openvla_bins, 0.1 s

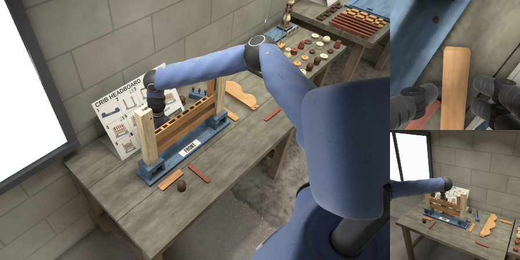R -168 49 1510, -2 68 74, -97 -18 13, 40, tips 0 -32 176, 15 31 178, -15 30 178. Base. Camera 1889, 1 -68 -74

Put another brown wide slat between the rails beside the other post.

128 130 131 128 128 128 66 128 128 128 128 128 128 128 128 128 128 128 128
